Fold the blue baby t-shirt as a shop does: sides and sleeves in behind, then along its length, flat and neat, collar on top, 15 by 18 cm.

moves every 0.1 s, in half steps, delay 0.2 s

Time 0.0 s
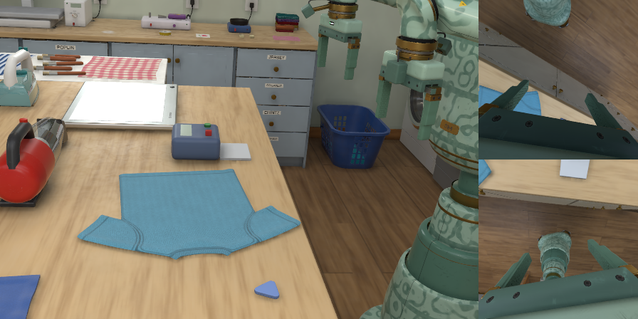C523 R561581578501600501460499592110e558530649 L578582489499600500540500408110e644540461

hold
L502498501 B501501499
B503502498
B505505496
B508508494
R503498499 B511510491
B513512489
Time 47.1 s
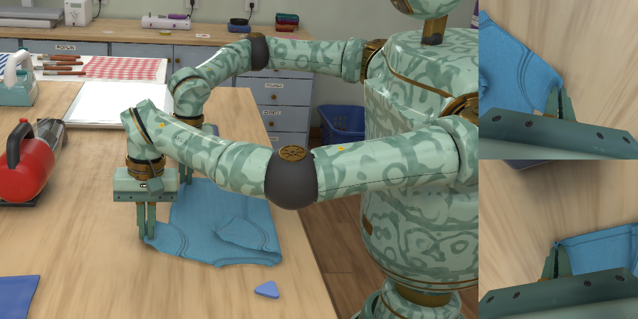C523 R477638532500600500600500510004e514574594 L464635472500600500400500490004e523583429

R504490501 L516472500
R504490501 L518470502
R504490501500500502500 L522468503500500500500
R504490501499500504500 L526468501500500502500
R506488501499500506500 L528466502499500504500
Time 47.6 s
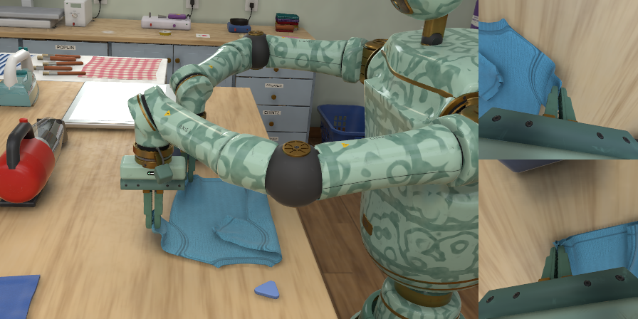C523 R478636532499600500600501510003e514573595 L467629472499600500400499490004e524579425

R508488501499500508500 L532466502499500506500
R510488501499500510500 L536466505499500508500
R510488499498500512500 L538466503499500510500
R510488501498500514500 L540468503499500510500
R510490501500500518500 L542472503498500512500
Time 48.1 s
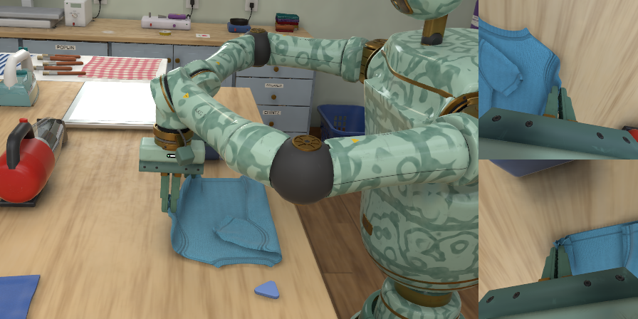C523 R480633532492600499599508510003e515572598 L475620473493600499401493490004e526574417

R512492502499500520500 L544476506498500514500
R514492500497500520500 L544480504498500514500
R514492500497500520500 L546486504498500514500
R514496502497500522500 L544494504498500516500
R514498502497500522500 L544504506498500516500
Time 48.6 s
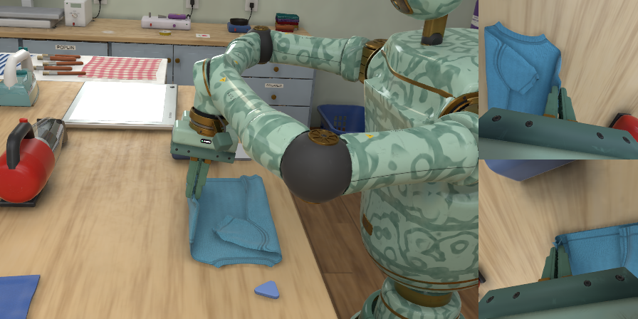C523 R482631533476597497597524510003e518571603 L486614474481598498402481490004e529570410

R516500502497500522500 L546512506500500516500
R514500502497500520500 L544518504500500518500
R514502500499500520500 L542522501498500518500
R512504502500500518500 L540526503498500516500
R510506501498500516500 L536528505498500514500
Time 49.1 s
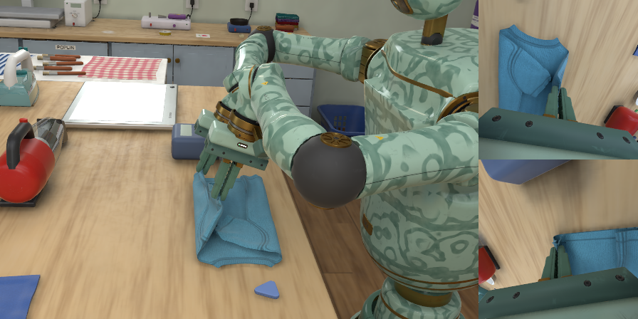C523 R486631533458591495590542509003e520572606 L497616475465594497407465490004e531570406

R508506501498500514500 L532528504498500512500
R508506501498500512500 L528528504499500510500
R508506501499500510500 L524528501499502510500
R508506501499500510500e499492496 L520524501499502510500
R508504499501500508500e493476489 L518522502499500508500
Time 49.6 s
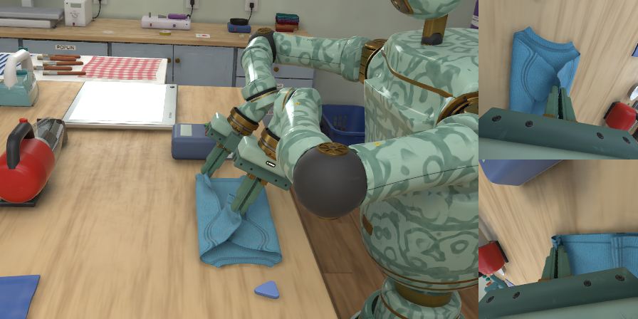C523 R488632533447585494584553508003e520574607 L505624476454589496412454491004e531574406

R506502499499500506500e493466489 L516520502499500506500
R504504501499500504500e495468491 L512514502499500504500
R502504502499500504500e497472494 L508512501499500504500
R502502500e497480494 L506508501
Re497486494 L504506501500500502500
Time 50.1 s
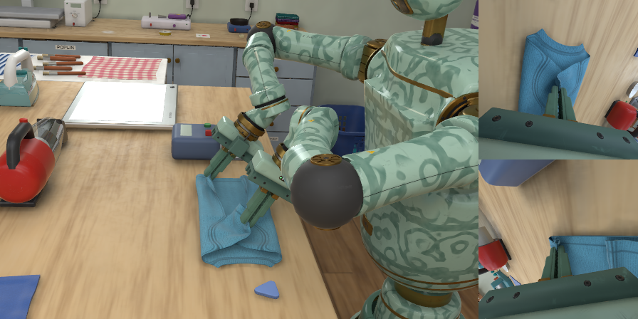C523 R489634533442581494581558508003e519567605 L509629476449586495415449492004e531577407

hold
L502500500
hold
hold
hold
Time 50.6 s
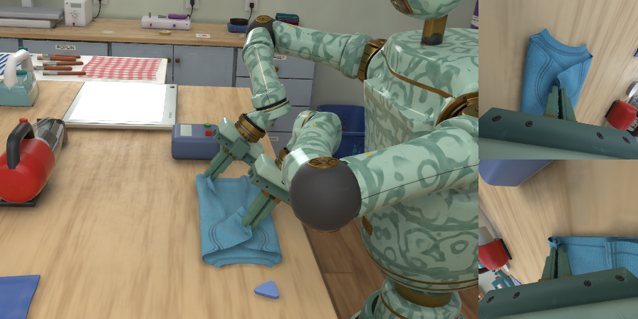C523 R489634533442581494581559508003e519565604 L509630476448585495415448492004e531578407

R506500501 L502502500
R510500501e499490496
R510500501e499486494 L504502499
R508500501500500500511e499486494 L502502498500500500510
R502496500e500494498 L500500500
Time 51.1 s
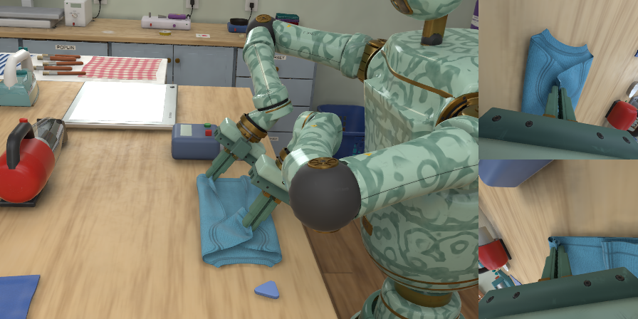C523 R491634534441581494580559508003e519564604 L510631476448585495415448492004e531578407

R498494500500500498508 L496496499500500500510
R494492499 L492492499
R494494499 L494494499
R500496500 L502496500500500498500
R508498501500500498500 L510498501501500496500
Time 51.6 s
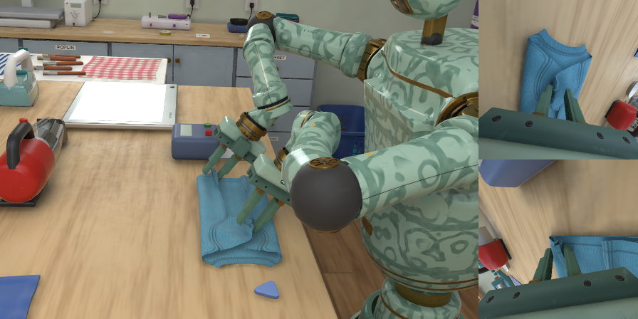C523 R490633533442581494581558508022e519563604 L509630476448585495415448492024e531578407

R516498502501500496500 L518498502501500492500
R520498503501500494500 L524498503502500488500
R524498503501500490500 L528498504502500486500
R526500501502500486500 L528498504500500484500e498494502
R526498501503500480500 L528496502501500480500e500494500
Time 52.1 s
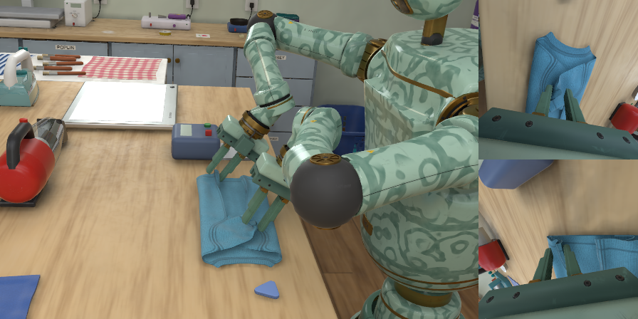C523 R494633534446584494584554508022e519562605 L513630477455589496411455491024e531576407

R526496503503500476503 L528492502501500478500e500492498
R524490503504500472500 L528486502503500478500
R524486503504500468505 L526482499503500476506
R518480500502500466500 L523476493503498474500
R514478500503500464506 L520470486501498474508
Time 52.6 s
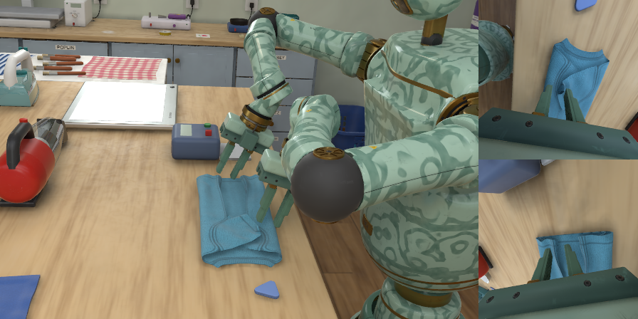C523 R500631534466594497593535509031e520560605 L520627477473596498404473491026e531573406

R510478497505500464500 L514464484501500474500
R506482497504500466506 L511462481501500476504
R503488494503500474500 L507466479503500478500
R503494496503500480500 L505474480503500480500
R503498496502500488500 L504484488502500488500
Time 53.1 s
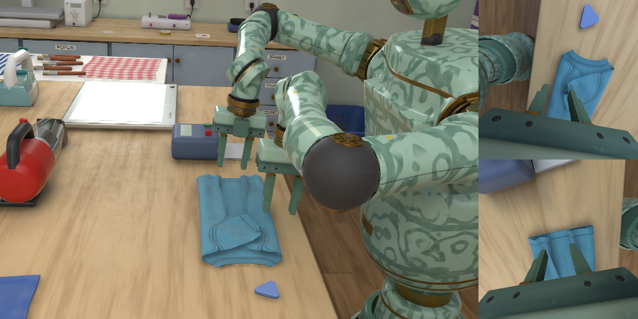C523 R502626534494600500599506510043e519557603 L524619473494600499401494490038e534567401

hold
hold
L500500500
L500500500500500500497
L498502502
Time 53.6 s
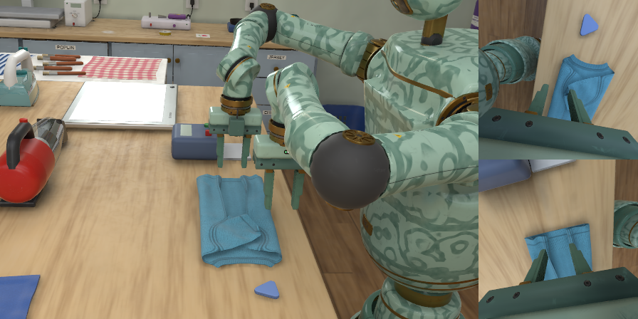C523 R503626533500600500600500510043e519557602 L524617471499600500400499490038e536566400

R502500502500500500504 L496504503500500500492
L489506507
R502502500500500500504 L482510512500500500488
R502504498 L476514515
R504508501500500500507 L472518516500500500492
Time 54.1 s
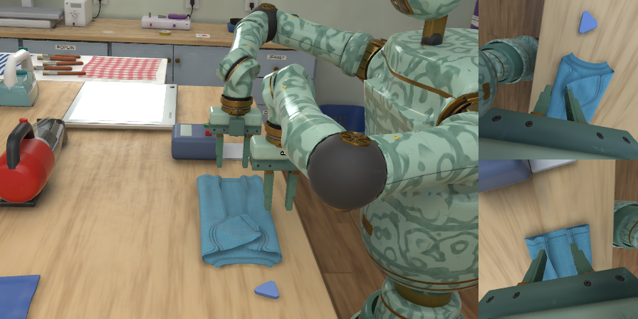C523 R503626533500600500600500510051e519558602 L521618473500600500400500490015e534567401

R504510501 L470522516
R504512501 L470528516500500502495
R504516501 L474532515
R504518501 L482534512
R504518501 L495532507
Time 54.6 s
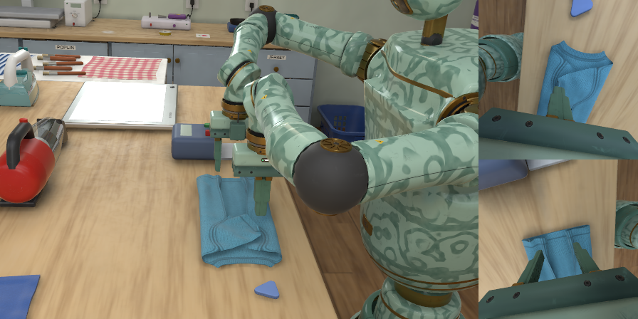C523 R503630533500600500600500510058e518559602 L514625477500600500400500490000e531572406

R504520501 L504530503e502530502
R502520500 L512526502
R500518498 L514522502
R500514500 L514520502
R502512500 L512516500
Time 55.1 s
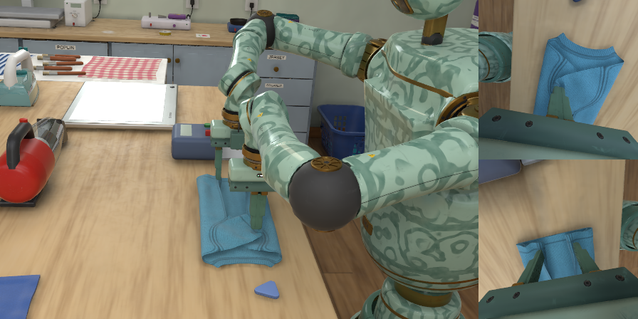C523 R504635533500600500600500510058e518562602 L514633478499600500400499490000e531579407

R502508500 L510510499
R502504500 L508506501
hold
R500500500
hold
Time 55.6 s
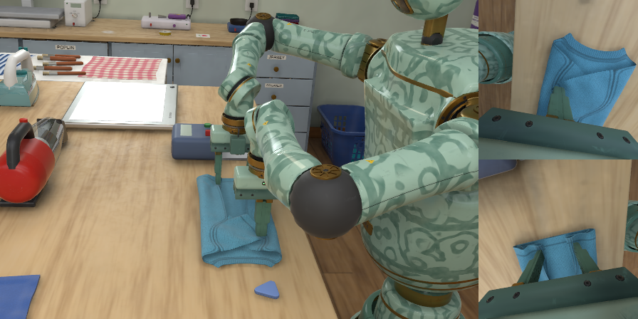C523 R504637533500600500600500510058e518563602 L516635478499600500400499490000e531581407

hold
R502480500 L500480500
R502464500500498500500 L500464500500502500500
R503460496500490500500 L500460498500510500500
R503468490500480500476 L498468498500518500534
R506474483500474500500 L495476495502524500500
R507480477502472498500 L493480493502528500500
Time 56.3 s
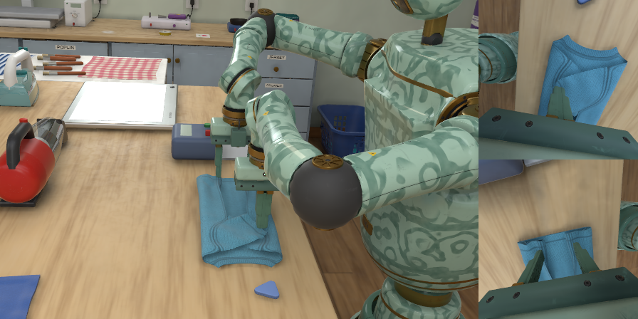C523 R504631533500600500599500514057e518559602 L516629478499600500400499495000e531576407

R510482469502470498500 L491482491502532500500
R513484463502468500500 L487484490500532502500
R516488458500466500500 L485488488500534502500
R516490452500464498500 L485490488502536502500e507516491
R515490446502464498500 L484492484502538500500e507520491
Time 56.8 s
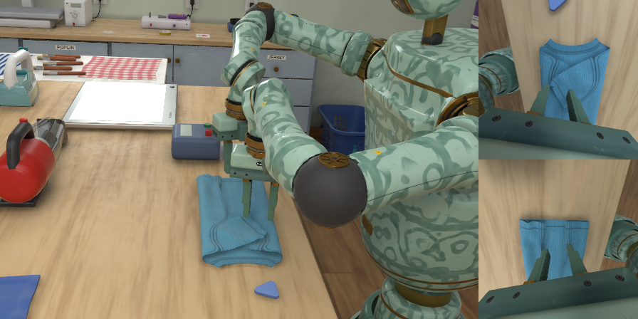C523 R506626526500600502591499540034e515555593 L514624476499600501402498522034e532576405

R518492440502462498500 L480492483502538500500
R520494438500460500500 L480496483502538502500
R520496436500460500500 L478496483502540502500
R523498434502460498500 L480498481502540502500
R521498430502460498500 L478498481502540502500
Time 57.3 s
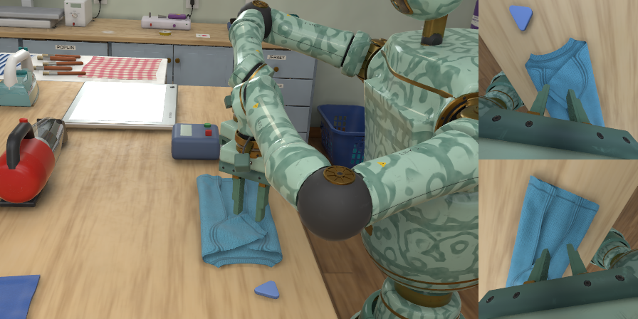C523 R510624511501600503572497569034e511553578 L509623472498600503415497553034e534580402

R521500430500460500500 L478500481502540502500
R521502430500460500500 L478502481500540502500
R523504430500460498500 L478504481500538502500
R522504428500462498500 L478504481502538502500
R521504432500464500500 L478504481502536502500e508528499
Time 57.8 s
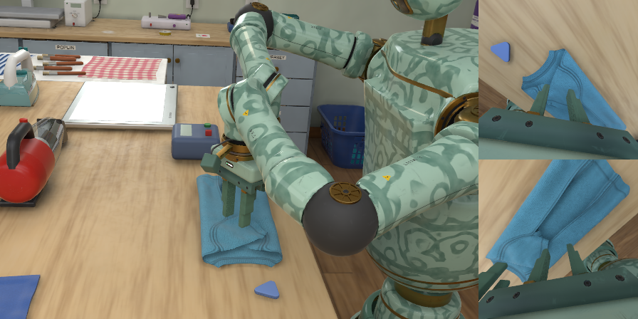C523 R515624493501600505543495590034e511552558 L503623467499600504440496580034e536585401

R520504436500464500500 L478506481502536502500
R523506432502462500500 L481508489500534502500
R520508438506464501500 L481510487498530502500
R517508446502468500500 L482508484498528502500
R515508449500472500500 L484508486500526502500
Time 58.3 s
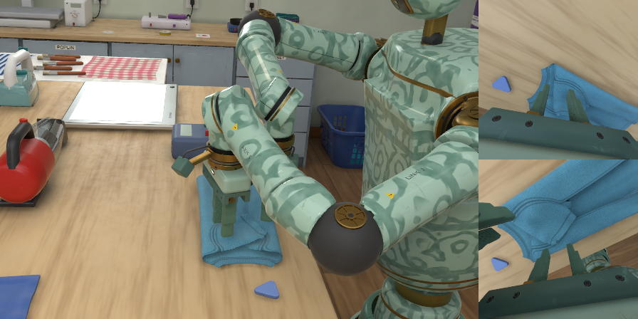C523 R520626475500600506512494599034e515554540 L497625462499600507470493595034e538591401

R514510455500478500500 L485510488500524502500
R513512459500482500500 L487512488500518500500
R510512467500490500500 L489510491500510500500
R508512473 L493512493
R506512483 L495514495
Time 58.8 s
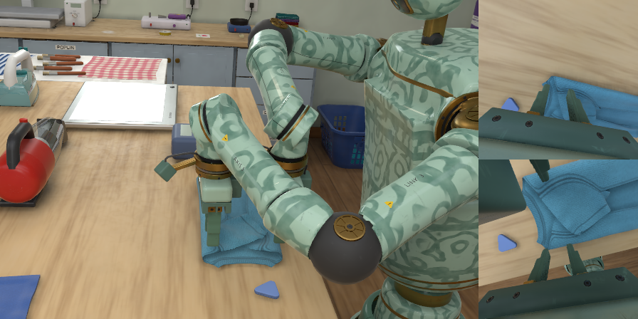C523 R524629463500600507491493599034e519556528 L493627458500600507490493599034e538594402

R506512489 L496512497
R501508494 L500506500
hold
hold
hold
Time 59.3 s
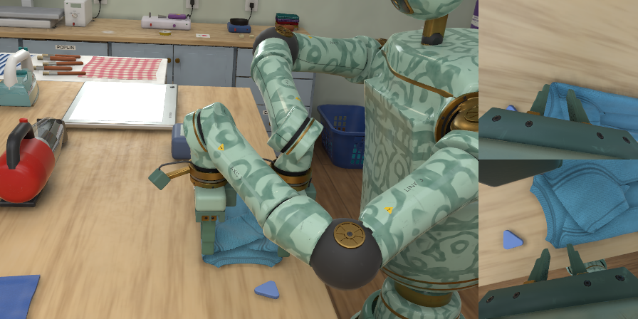C523 R525632460500600507491493599034e521558525 L492630457500600507490493599034e539596402

R502502500 L500502500
R502504502 L500506500
R500508502 L502510500
R498512500 L502512502
R500514500 L502514502
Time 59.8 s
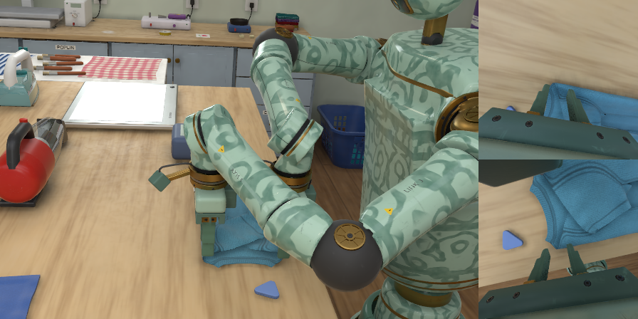C523 R525633460499600507491493599034e520559526 L492632457500600507490493599034e539597402

R500516500 L502516500
R498514502 L502516500
R498514500 L500514500
R500510500 L500512500
R500506500 L502508500
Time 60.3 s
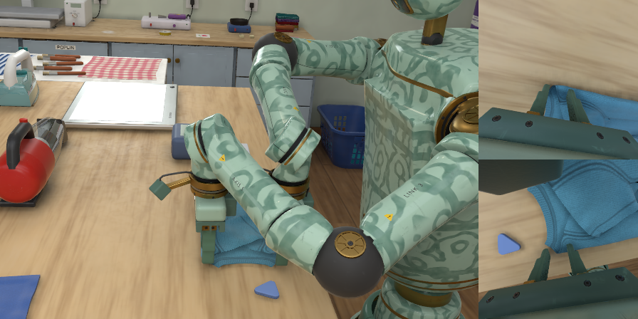C523 R524637460499600507491493599034e520561525 L492636457499600507490493599034e540600403

hold
R500502500
hold
hold
R501502504500498500497 L500502502500500500497
R501502506500498500493 L499502506500500500504
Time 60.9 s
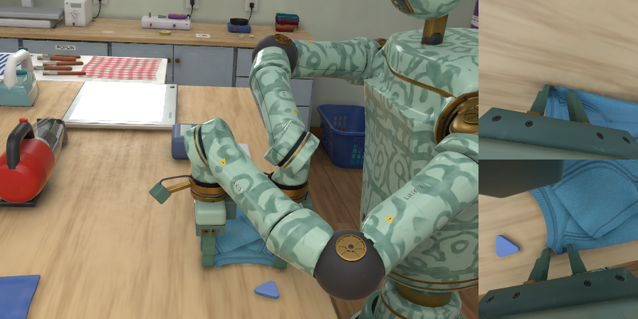C523 R524637460500600507491493599034e520562525 L492637457499600507490493599034e541601403

R499502506 L499502506500500500506
R499502504500500500497 L501502504500500500505
R499502504 L501502504
R499502506500500500496 L499502504500500500497
R501502506 L499502506
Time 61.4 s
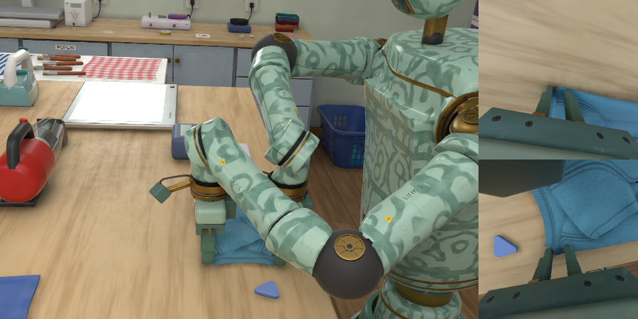C523 R524637461499600507490493599024e520562526 L492637458499600507490493599023e540601403

R501502506500500500497 L499502504498500500496
L499502504
R499502504500500500497 L499502504500500500497
R499502506 L501502506
R499502506500500500493 L501502504500500500493
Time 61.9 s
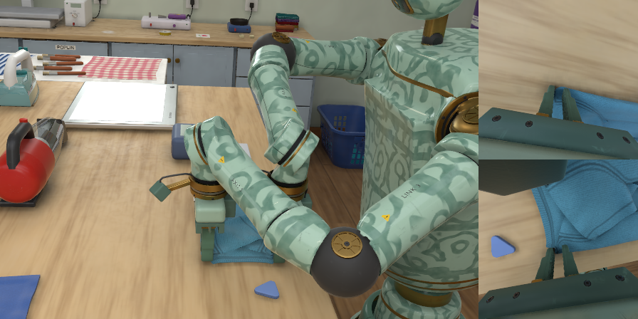C523 R524637462499600507490493599014e519561527 L492637459499600507490493599014e540601404

R501502506500502500493 L499502506500500500493
R501504506 L499502506
R501504506500500500500 L499502506
hold
hold
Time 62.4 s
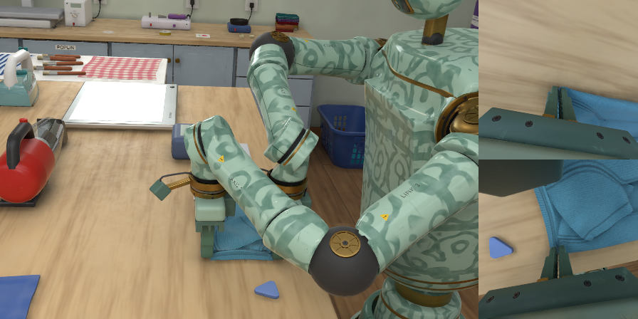C523 R524637463499600507490493599005e519561528 L492637460499600507490493599004e539601405

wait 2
R499502504 L499500504
R501500504 L499496504
R501494506 L499492504498500502500
R501488506498500500500 L501486504498500502495
R501482508 L501480508
R499478508498500500500 L501476510498500500500e489488507
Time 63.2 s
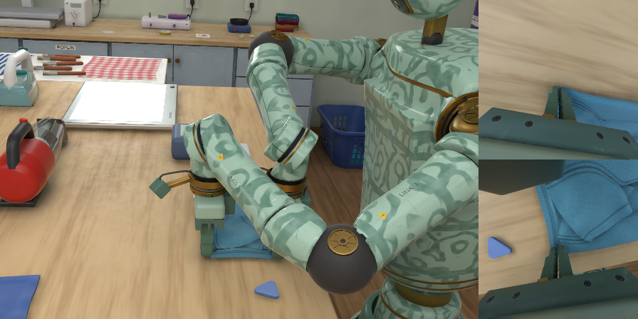C523 R524637464499600507490493599005e518560529 L491636461499600506490494599004e538600405

R499474510498500500500 L499474510
R500472514498500500500 L498472512498500500500
R500468516496500499500 L498468516496500499500
R500466518496500499500 L499464520494500499500
R499462524494500499500 L499462522494500499500
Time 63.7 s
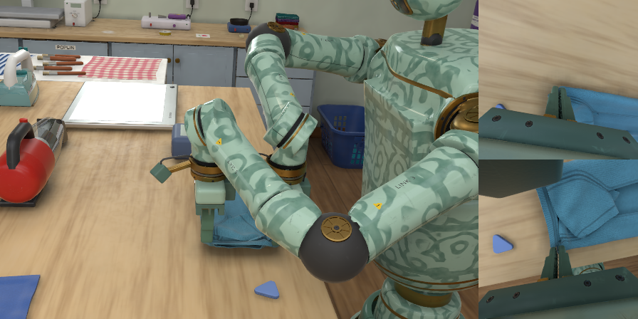C523 R523631467499600505490495599005e517556534 L491629464499600505490495599002e535594407

R498460528494500499500 L499460526494500499500
R498460532492500499500 L498460530492500499500
R498460534492500499500 L498460534490500499500
R497458536490500499500 L497458536490500499500
R497462538490500497500 L497460538490500499500
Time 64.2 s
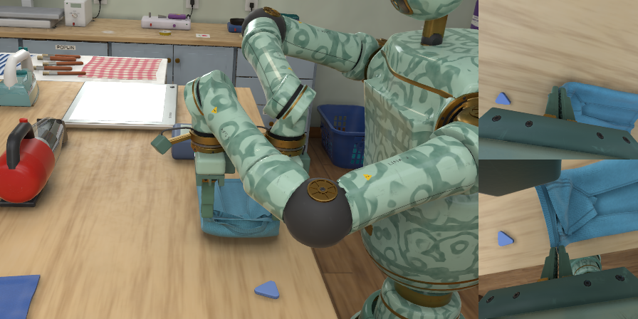C523 R523621473499600498490502600005e514550545 L491619470500600499490501599002e528583414

R497464540490500497500 L495462538490500501500
R497468540490500499500 L495466540490500501500
R497470540490500499500 L497470540490500499500
R497474540492500499500 L497474540490500499500e487452553
R497478538492500499500 L497478538490500501500e492456549
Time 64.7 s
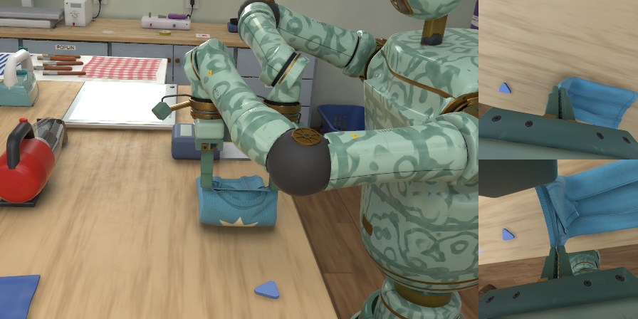C523 R522611483501599489490511599005e512546562 L490610481501599490490510599002e523570426

R497482536492500499500 L497480536492500501500
R498484534492500499500 L498484534492500499500
R498486530494500499500 L498486530494500499500
R499488526494500499500 L499488526494500501500
R499490520496500499500 L499490520496500501500
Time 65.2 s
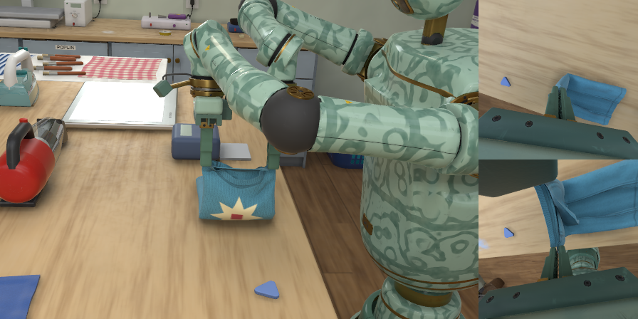C523 R521606493501598481490519598005e513546575 L489605490502598481490519598002e522562438

R500494514 L500494514496500499500
R501496510498500500500 L499496508
L499498504
hold
hold
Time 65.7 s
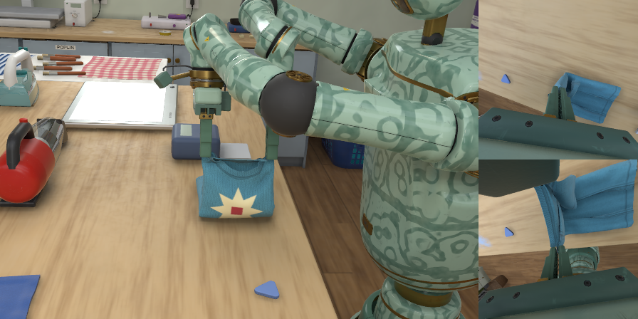C523 R520605497502598478491522597005e514547581 L488603494502598478490522597002e522560443

hold
hold
hold
hold
hold
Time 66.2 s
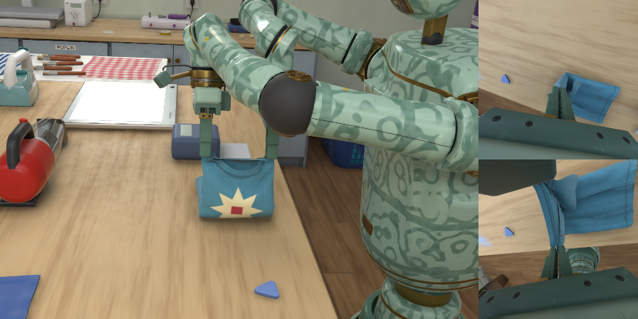C523 R520605497502598478491522597005e514547581 L488603494502598479490521597002e521560443

hold
hold
R500500498 L502498498 B500499500
R501500494 L503498494 B500498500
R503498490 L501498490 B500496500
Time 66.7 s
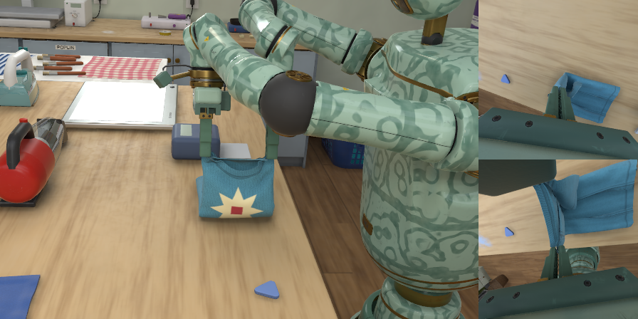C523 R520605497502598478491522597005e514547581 L488603494502598479490521597002e521560443

R504498486 L502500486 B500493500
R504498484 L502500484 B500491500
R503500480 L505498480498500500500 B500490500
R503500476 L505498476 B500489500
R503500474 L503498474 B500487501
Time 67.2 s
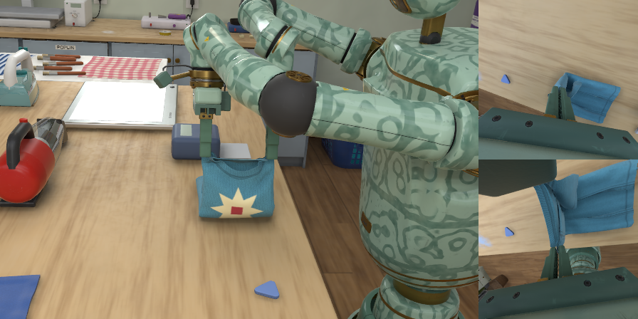C523 R520605497502598478491522597005e513546580 L488603494502598479490521597002e521559443

R506498472 L504500472 B500486501
R506498473 L504500472 B500485500
R506498469 L504500468 B500484500
R504498466 L504498466 B500483500
R504500466 L506498467 B500483500
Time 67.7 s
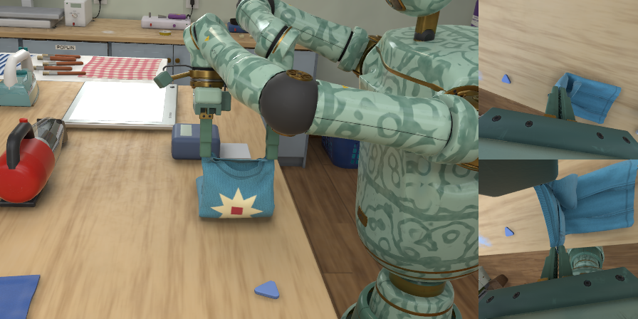C523 R520605496502598478491522597005e511546580 L488603494502598478490522597002e522559443

R504500466 L504498466 B500483501
R504500466 L504498466 B500483501
R506498467 L504500466 B500483500
R506498469 L504500468 B500484500
R504498470 L506498471 B500485500
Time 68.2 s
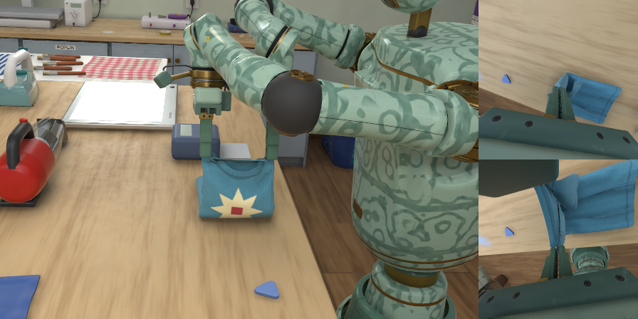C523 R520605496502598478490522597005e510546580 L488603493502598478490522597002e523559443

R504500470 L506498471 B500485500
R506500473 L504498472 B500486500
R505498476 L503500476 B500487501
R503498478 L503500478e507510481 B500489501
R502498482 L504500482 B500491500
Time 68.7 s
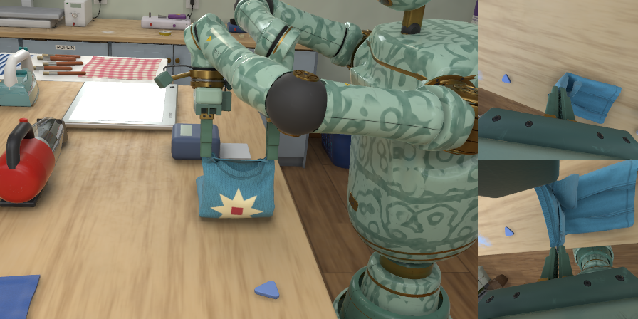C523 R521605496502598478490522597005e510546580 L488603494502598478490522597002e524560444

R504500486 L504498486 B500493500
R504500488 L502498488 B500494500
R503500492 L501498492 B500496500
hold
R500498498
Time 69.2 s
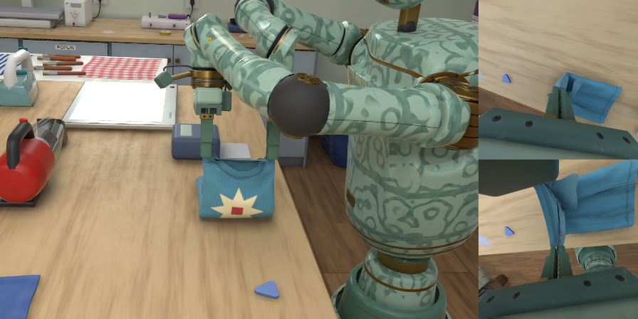C523 R521605496502598478490522597005e511546580 L488603494502598478490522597002e525561445

hold
hold
hold
hold
R502500502 L502500502
R503500506 L503500506
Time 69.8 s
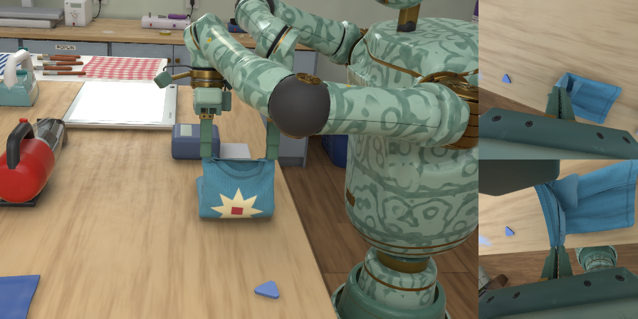C523 R520605496502598478490522597005e511546580 L488603494502598478490522597002e525561445

R502502512498500498500 L504500513498502500500e496484514
R504502519496500499500 L506500517496502499500e495474520
R503502523494500499500 L507500523494500499500e493482525
R502504527494500499500 L510500528494500499500
R502506529492500499500 L510504530492500499500
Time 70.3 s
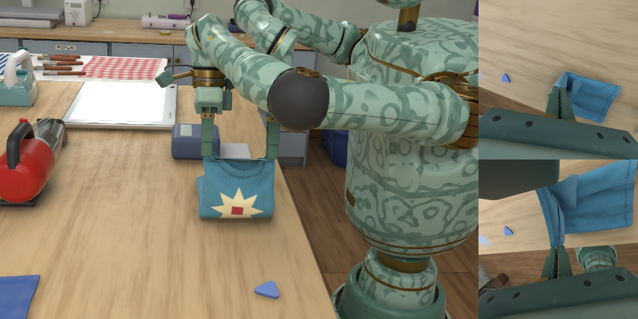C523 R521605499502597476490524597005e509547584 L489604496502597476490524597002e524558448

R504510533492500499500 L510506532492500499500
R503512535492500499500 L510508534490500499500
R501514534490500499500 L509510536490500501500
R502516533490500499500 L510514534490500501500
R502516533492500499500 L506516531492500499500
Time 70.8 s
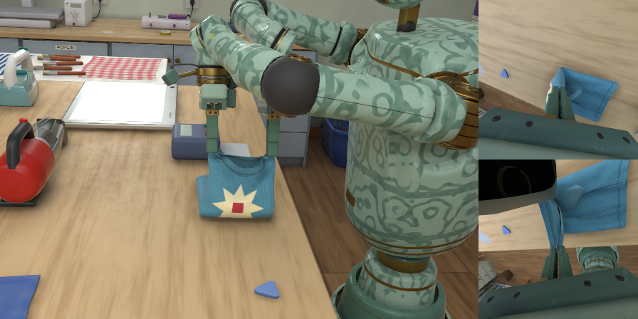C523 R521608507503595469491531595005e507551596 L491605504503595469491531594002e522555458

R500516528492500499500 L504516529492500499500
R500518526492500499500 L502516527492500499500
R499516522494500499500 L499514522494500501500
R500512518494500499500 L500514518496500499500
R500508512 L500510512496500499500
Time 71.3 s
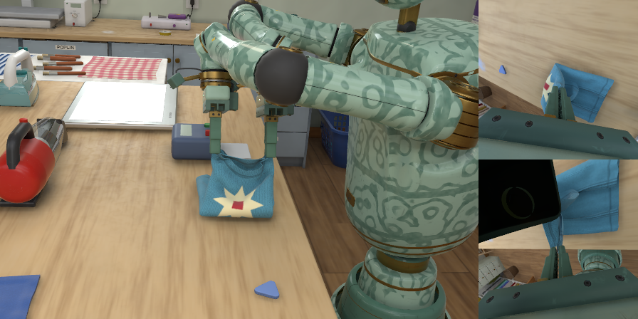C523 R521612515504592462491538592005e507557607 L492610512504592462491539592002e520556468

R501506508498500500500 L501506508
hold
hold
hold
R500500502 L500500502498500500500
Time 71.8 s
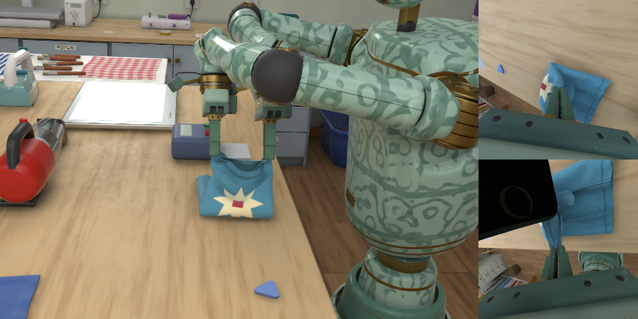C523 R521614517504591460491541591005e507559610 L492612515504591460491540591002e519557470

R499502504498500500500 L499502504
R501506510496500499500 L501506508496500499500
R500510514496500499500 L500510512496500499500
R498512518496500499500 L500514516494500501500
R499514520494500499500 L498516518494500501500
